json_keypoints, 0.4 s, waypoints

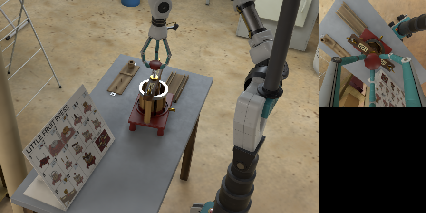R 505 -89 307, 0 0 -100, -44 90 0, 50, tips 0 -31 199, 27 15 199, -28 15 199. Base. Camera -194 1241 1378, 33 -67 -66, -87 -50 7
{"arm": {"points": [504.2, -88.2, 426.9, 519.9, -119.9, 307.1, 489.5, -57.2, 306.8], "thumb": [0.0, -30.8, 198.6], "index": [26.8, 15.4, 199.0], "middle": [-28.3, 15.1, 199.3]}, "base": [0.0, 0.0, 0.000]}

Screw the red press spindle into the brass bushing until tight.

{"arm": {"points": [503.9, -87.6, 426.2, 487.9, -120.1, 306.2, 519.7, -55.4, 306.1], "thumb": [0.0, -31.9, 198.6], "index": [27.8, 15.5, 198.9], "middle": [-29.8, 15.9, 199.3]}, "base": [0.1, 0.1, 0.000]}
